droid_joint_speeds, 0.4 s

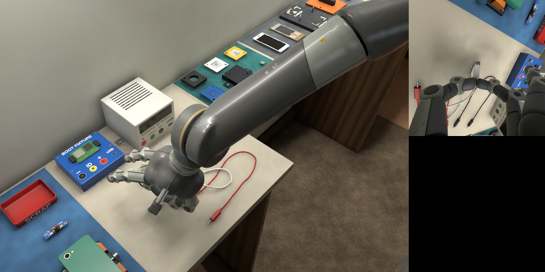R joints 45 49 70 119 112 -51 -108, 625 99 53, 39 7 -92, 89 21 40, 0, tips 0 -14 158, 30 107 170, 0 8 160, -30 106 170. Torso joints 669. Camera 251 394 754, 43 -52 -74, -77 -64 0

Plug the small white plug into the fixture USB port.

[-0.23, 0.00, -0.20, 0.00, -1.04, -0.16, -0.19, 1.00, 0.000, 0.003, -0.002, 0.000, -0.018, 0.010, 0.000, -0.008, -0.004, 0.000, -0.019, 0.009, 0.000]
